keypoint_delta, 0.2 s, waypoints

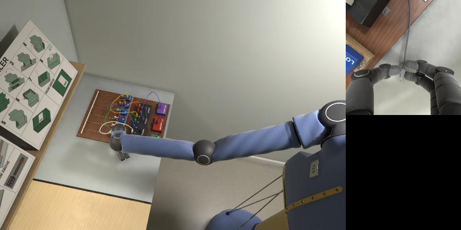R -129 1535 713, 0 100 0, 50 0 -86, 5, tips 0 -15 158, 15 12 160, -15 13 160. Base. Camera 1557, 10 83 55, 99 -12 0

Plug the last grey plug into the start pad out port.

R500501501503499496498499504t500503498i500498499m500498499 B500500500
